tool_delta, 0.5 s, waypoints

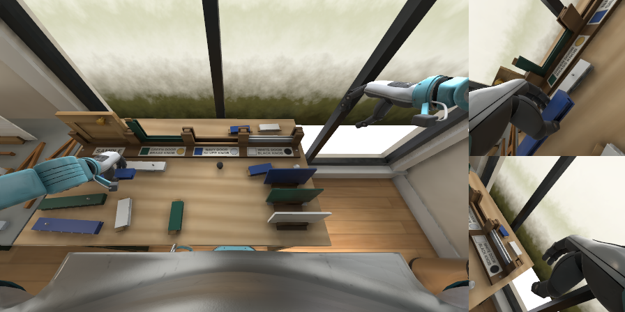R 344 310 351, -7 98 19, -37 -21 91, 48, tips 15 15 124, 23 78 125, 6 79 126. L -418 502 262, -26 97 -1, 3 0 -100, 30, tips 16 -25 124, 24 -69 125, 7 -70 125. Base. Head 0 56. Camera 571, 0 83 56, 100 0 0

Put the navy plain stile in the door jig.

R505503501501500499494t500504500i500496500m500495500 L526491489503488512485t504462483i497521493m499520492 B500500500
